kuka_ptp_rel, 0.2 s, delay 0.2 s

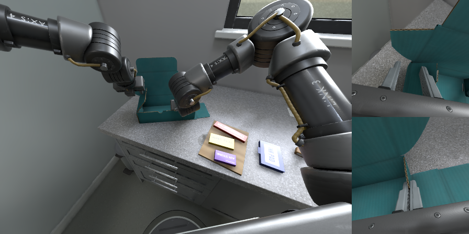R joints 117 6 -123 114 -70 -35 21, 613 -106 40, 78 -4 -62, -5 -100 1, 2. L joints 128 12 -122 103 -58 -9 -2, 640 108 121, 65 -2 -76, -3 -100 0, 40. Torso joints 635. Base. Head -8 44. Camera 129 -12 424, 71 -10 -69, -14 -99 0

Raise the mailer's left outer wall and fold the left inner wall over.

R: GRIP(0.0)
L: PTP_REL {A1 -0.24, A2 -0.26, A3 0.03, A4 -0.04, A5 -0.05, A6 -0.22, A7 0.23}
L: GRIP(39.9)
